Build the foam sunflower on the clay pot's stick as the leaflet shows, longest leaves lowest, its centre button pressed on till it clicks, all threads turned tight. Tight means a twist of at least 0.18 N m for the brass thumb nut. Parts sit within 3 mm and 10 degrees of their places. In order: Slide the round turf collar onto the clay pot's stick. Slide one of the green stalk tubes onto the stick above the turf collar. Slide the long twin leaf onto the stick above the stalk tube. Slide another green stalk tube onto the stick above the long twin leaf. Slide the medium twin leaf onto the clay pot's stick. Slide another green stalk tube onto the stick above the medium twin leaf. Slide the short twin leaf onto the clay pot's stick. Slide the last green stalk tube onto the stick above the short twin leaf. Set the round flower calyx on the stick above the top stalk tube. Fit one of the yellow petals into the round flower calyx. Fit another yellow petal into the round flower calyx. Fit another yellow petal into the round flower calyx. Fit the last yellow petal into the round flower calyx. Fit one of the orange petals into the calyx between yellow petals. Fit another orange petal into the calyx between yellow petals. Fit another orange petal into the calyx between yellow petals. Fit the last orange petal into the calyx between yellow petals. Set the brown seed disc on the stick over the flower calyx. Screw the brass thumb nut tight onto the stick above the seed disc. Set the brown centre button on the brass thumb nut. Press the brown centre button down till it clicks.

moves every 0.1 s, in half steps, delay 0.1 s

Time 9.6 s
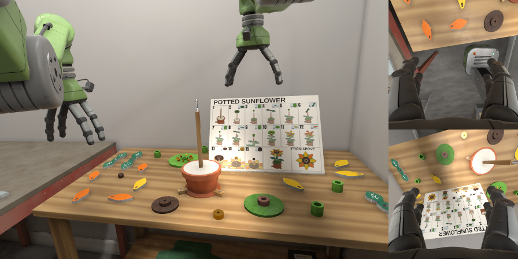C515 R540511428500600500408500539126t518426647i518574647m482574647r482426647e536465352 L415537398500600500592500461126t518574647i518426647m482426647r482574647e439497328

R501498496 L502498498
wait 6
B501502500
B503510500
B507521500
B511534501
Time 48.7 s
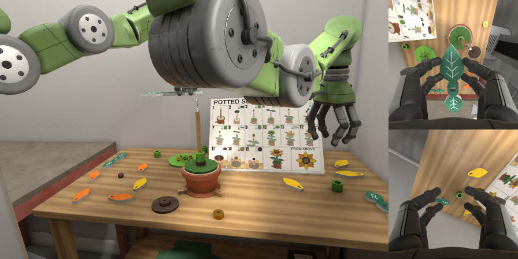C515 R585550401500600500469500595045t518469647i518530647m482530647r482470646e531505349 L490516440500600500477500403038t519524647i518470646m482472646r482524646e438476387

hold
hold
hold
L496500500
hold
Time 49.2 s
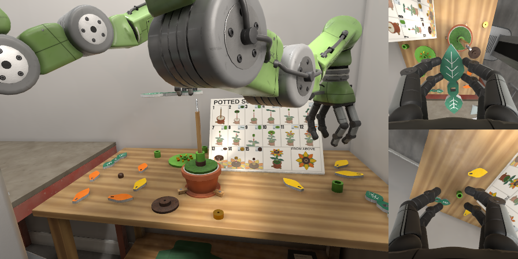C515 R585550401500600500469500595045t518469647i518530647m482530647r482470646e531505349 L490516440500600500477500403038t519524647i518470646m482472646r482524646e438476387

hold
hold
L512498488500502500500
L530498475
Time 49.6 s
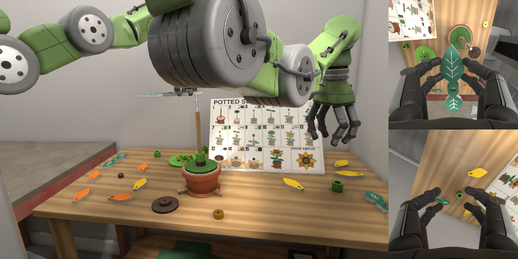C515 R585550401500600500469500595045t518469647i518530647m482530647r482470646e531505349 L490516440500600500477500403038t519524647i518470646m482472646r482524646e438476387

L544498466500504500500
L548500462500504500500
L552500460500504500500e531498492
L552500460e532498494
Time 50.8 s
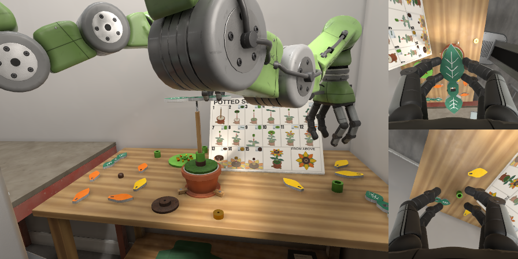C515 R585550401500600500469500595045t518469647i518530647m482530647r482470646e531505349 L511521426500600499473499404038t519524647i518470646m482472646r482524646e449477383

L497540499
L496528497
L496516497
L496514497
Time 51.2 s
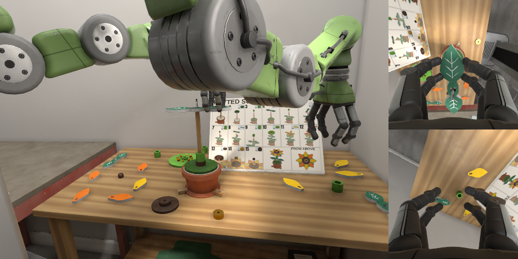C515 R585550401500600500469500595045t518469647i518530647m482530647r482470646e531505349 L511529426500600499473499404038t519524647i518470646m482472646r482524646e448482383

L497506499
hold
hold
L497502499
hold
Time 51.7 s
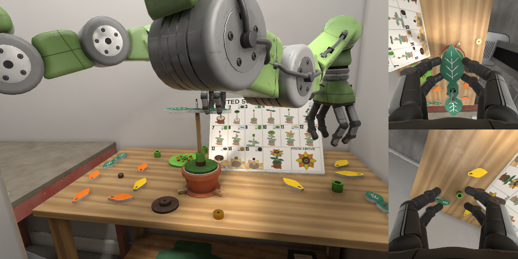C515 R585550401500600500469500595045t518469647i518530647m482530647r482470646e531505349 L511530426500600500473500404038t519524647i518470646m482472646r482524646e448483383

L496500500
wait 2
L495498498
L496498497
hold
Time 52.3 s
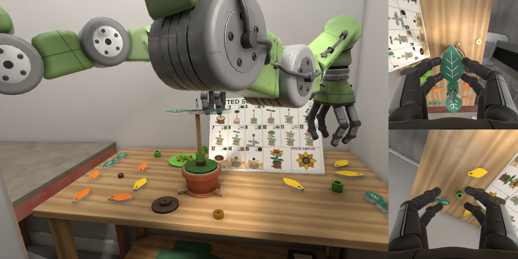C515 R585550401500600500469500595045t518469647i518530647m482530647r482470646e531505349 L511530426500600499473499404038t519524647i518470646m482472646r482524646e448483383

L498498496
hold
L499498498
L500498500
L498498501
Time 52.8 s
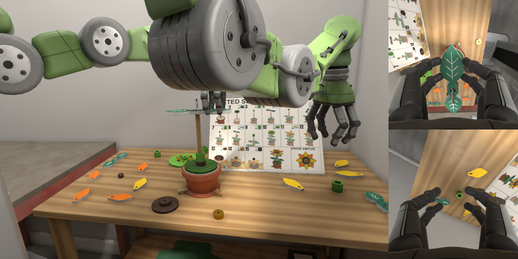C515 R585550401500600500469500595045t518469647i518530647m482530647r482470646e531505349 L511530426500600499472499404038t519524647i518470646m482472646r482524646e448483383

hold
hold
L495500498
hold
hold
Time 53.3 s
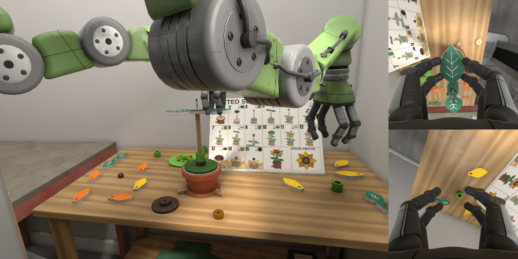C515 R585550401500600500469500595045t518469647i518530647m482530647r482470646e531505349 L511530426500600499473499404038t519524647i518470646m482472646r482524646e448483383

hold
L497516499
L496536497
L496556497
L496564497
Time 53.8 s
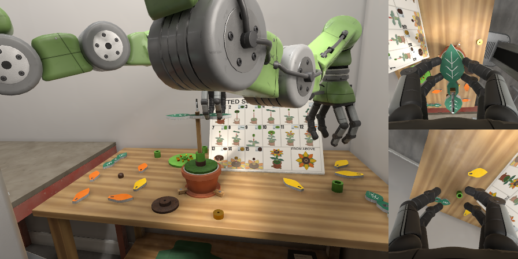C515 R585550401500600500469500595045t518469647i518530647m482530647r482470646e531505349 L511535426500600499473499404038t519524647i518470646m482472646r482524646e448485383

L495570498
L495570498
L496570497
L496568497
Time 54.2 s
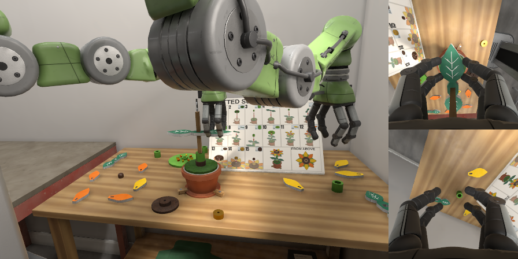C515 R585550401500600500469500595045t518469647i518530647m482530647r482470646e531505349 L511549426500600499473499404038t519524647i518470646m482472646r482524646e447492382

L495558498
L495546498
L495532498
L496522497
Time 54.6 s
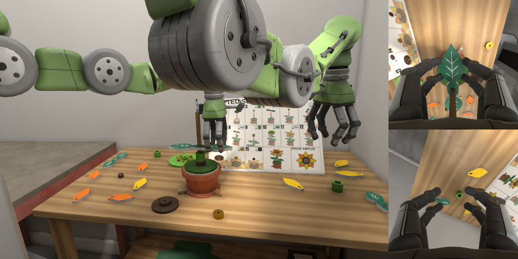C515 R585550401500600500469500595045t518469647i518530647m482530647r482470646e531505349 L511561426500600499472499404038t519524647i518470646m482472646r482524646e447498382

L495512498500500500500
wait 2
Lt500493498i501511498m501511497r501491497
Lt500498499i500504499m500504499r500497499
Lt500501500i500499500m500499500r500501500
Lt500501500i500499500m500499500r500501500
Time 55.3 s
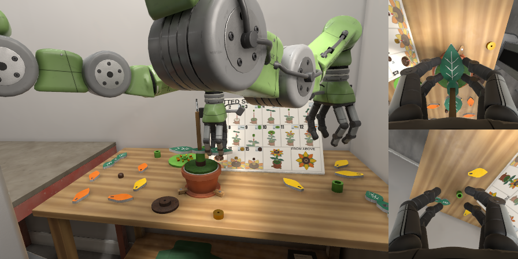C515 R585550401500600500469500595045t518469647i518530647m482530647r482470646e531505349 L511563426500600499472499404039t519524647i518469646m482472646r482524646e447499382

Lt500502500i500498500m500499500r500502500
L497498499t500502500i500498500m500498500r500502500
Lt500507500i500495500m500494500r500506500
L499494498t500511500i500490500m500490500r500511500
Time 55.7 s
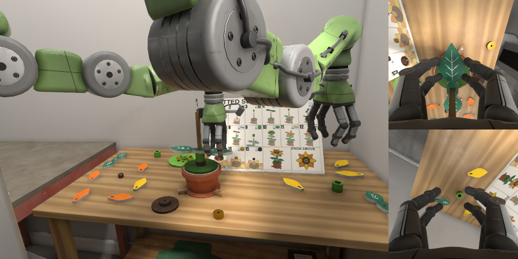C515 R585550401500600500469500595045t518469647i518530647m482530647r482470646e531505349 L510563426500600499472499404044t519527647i518467646m482470646r482527646e446499382

L501476497i500493500m500493500
L505454497i500497500m500497500
L518436496i500502500
L531430501501502502500
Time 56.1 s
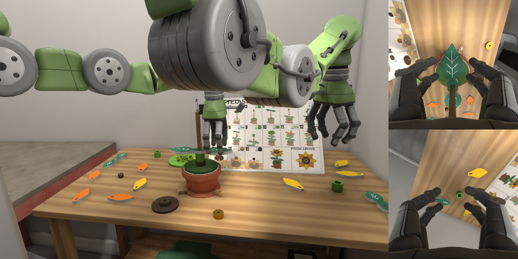C515 R585550401500600500469500595045t518469647i518530647m482530647r482470646e531505349 L511559425500600499472499404062t519538647i518459646m482462646r482536646e447497382

L534444521502506504500
L529468544501510506500
L522486560501514506500
L517492565503514505500
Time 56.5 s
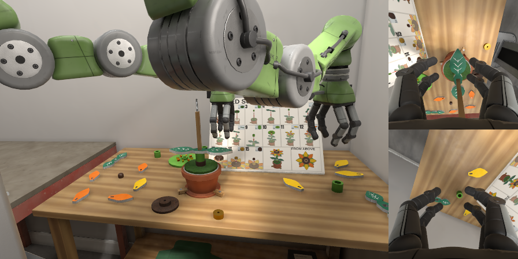C515 R585550401500600500469500595045t518469647i518530647m482530647r482470646e531505349 L518548430497600500469499405061t519538647i518461646m482462646r482537646e455488387

L508496565504514505500
L503494563505514506500
L492496563506518508500
L480496569508522507500
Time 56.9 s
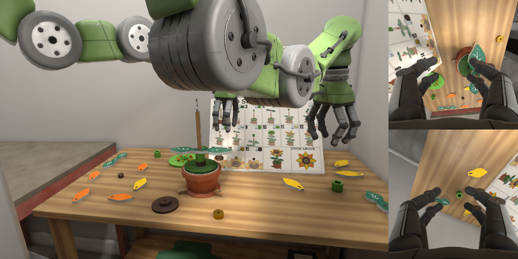C515 R585550401500600500469500595045t518469647i518530647m482530647r482470646e531505348 L520547443492600501459498409061t519538647i518461646m482462646r482537646e463480396

L455500574510528511500
L430500577511532515500
L411504573514536516500
L398508570516538515500
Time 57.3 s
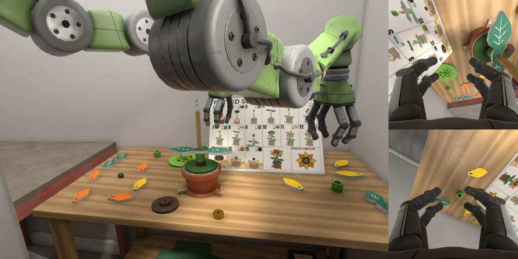C515 R585550401500600500469500595045t518469647i518530647m482530647r482470646e531505348 L513547458485598509443499418061t519538647i518461646m482462646r482537646e463477403

L397516567516538515500
L398522566516536515500
L402534569518536514500
L405544570517536512500
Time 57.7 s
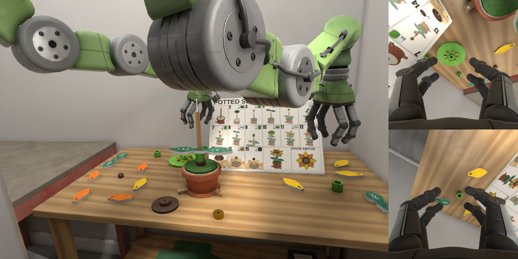C515 R585550401500600500469500595045t518469647i518530647m482530647r482470646e531505348 L493550473479595524424500436060t519538647i518461646m482462646r482537646e452490402

L409552570519536511500
L411556569520536508500
L413556568520534508500
L414556567519534507500
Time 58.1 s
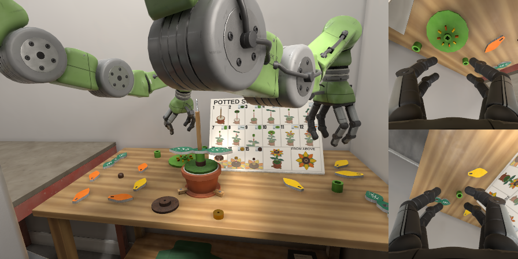C515 R585550401500600500469500595045t518469647i518530647m482530647r482470646e531505348 L474560489480590540410499457060t519538647i518462646m482462646r482537646e440503401

L418556565520534504500
L419556563520532504500
L423552561519530502500
L429546556518528500500
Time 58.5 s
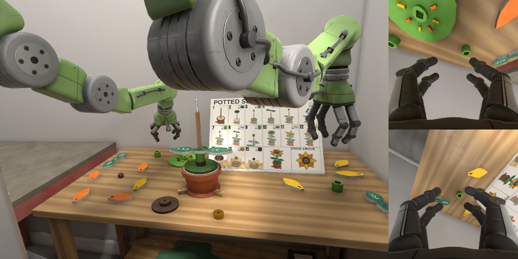C515 R585550401500600500469500595045t518469647i518530647m482530647r482470646e531505348 L458571503488583554402499479060t519538647i518462646m482462646r482537646e429512401

L443538543515524499500
L457528531513518498500
L476514516
hold
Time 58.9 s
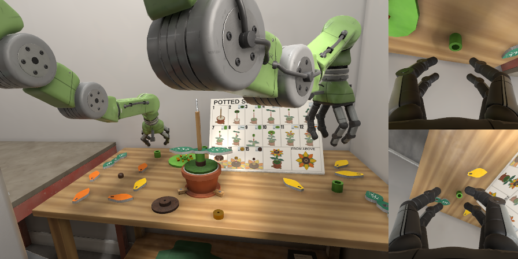C515 R585550401500600500469500595045t518469647i518530647m482530647r482470646e531505348 L446579513497578563400499496060t519538647i518462646m482462646r482537646e422515402

hold
hold
hold
hold
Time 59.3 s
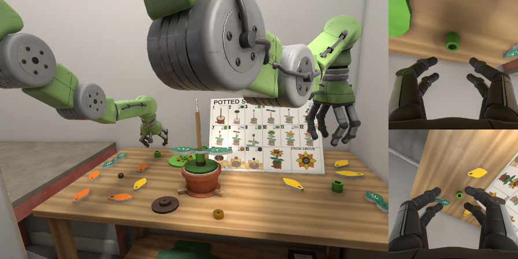C515 R585550401500600500469500595045t518469647i518530647m482530647r482470646e531505348 L445580514498577564400500497060t519538647i518462646m482462646r482537646e421515402

L500500500
L502500499
hold
hold
hold
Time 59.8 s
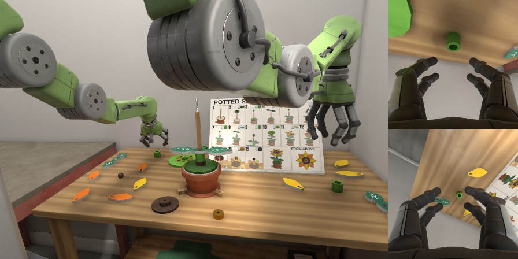C515 R585550401500600500469500595045t518469647i518530647m482530647r482470646e531505348 L445580514498577564400500497060t519538647i518462646m482462646r482537646e421515402

L499510498t500495499i500505500m500505500r500495500
L499524498
L499536498501500502500t500495500i500505500m500505500
L499540498t500496500i500505500m500504500r500496500
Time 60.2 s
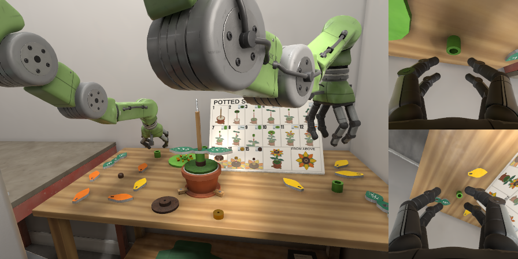C515 R585550401500600500469500595045t518469647i518530647m482530647r482470646e531505348 L446584514498577564400500497052t519534646i518465647m482466646r482534646e422515403

L499536498i500505500m500505500r500495500
L498528496i500502500m500502500r500499500
L498514496t500498500i500503500m500503500r500497500
Lt500500501i500501500m500499500r500501500
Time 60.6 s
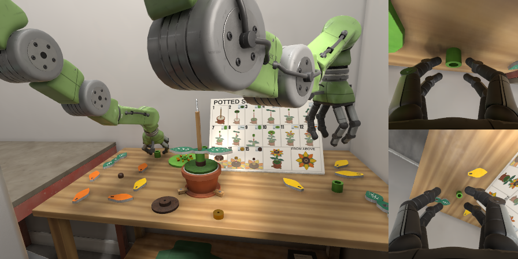C515 R585550401500600500469500595045t518469647i518530647m482530647r482470646e531505348 L446591514497577564400499497045t519531646i518469647m482470647r482530646e423514406

L499498498i500499500m500499500
Li500499500m500499500r500501500
hold
Lt500496499i500503500m500503500r500498500
Lt500490499i500509500m500508500r500492500
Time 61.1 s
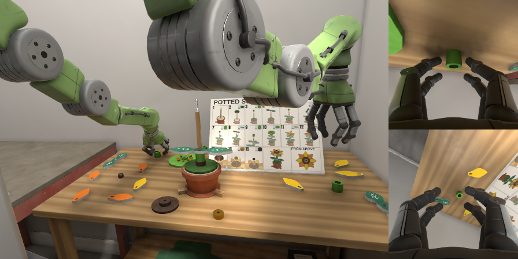C515 R585550401500600500469500595045t518469647i518530647m482530647r482470646e531505348 L446591514497577564400499497045t519531647i518470647m482469647r482531646e423513406

Lt500488500i500512500m500512500r500489500
Lt500498500i500503500m500503500r500497500
Lt500494498i500510497m500510497r500490497
Lt500498500i500503500m500503500r500497500
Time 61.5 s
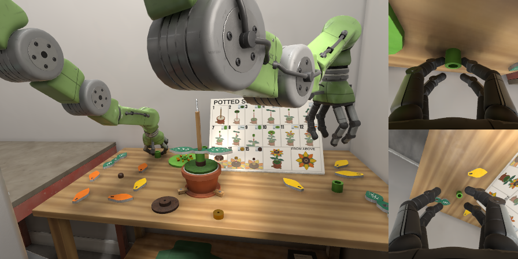C515 R585550401500600500469500595045t518469647i518530647m482530647r482470646e531505348 L446591514497577564400499497026t519521647i518479647m482478647r482522646e423513406

Lt500495499i500506499m500505499r500495499
Lt500492498i500510497m500510497r500491498
Lt500501500i500500501m500500501r500501500
Lt500497499i500505499m500505499r500495499
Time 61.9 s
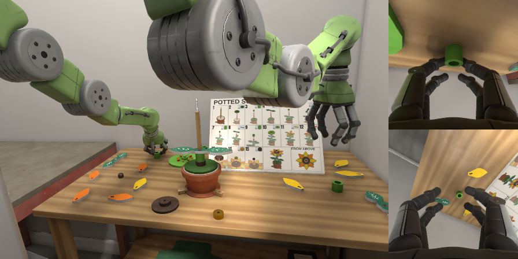C515 R585550401500600500469500595045t518469647i518530647m482530647r482470646e531505348 L446591514497577564400499497014t519516645i518485645m482484645r482516645e423513406

L498494496t500494498i500509497m500509497r500490497
L498476496t500503501i500495501m500496501r500503502
L500454496
L508430485
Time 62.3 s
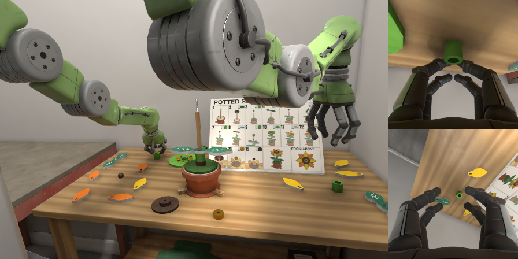C515 R585550401500600500469500595045t518469647i518530647m482530647r482470646e531505348 L446590514497577564400499497004t519512644i518491644m482491643r482510643e423514405

L517420470t500502501
L528418451
L539418437
L545420428
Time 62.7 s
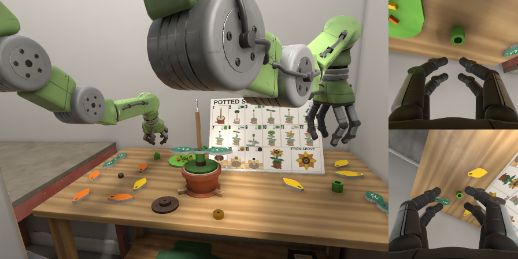C515 R585550401500600500469500595045t518469647i518530647m482530647r482470646e531505348 L449574508498576564400500497021t519519646i518482646m482482646r482518647e422517396

L548416424
L546418425
L545420426
L546420425
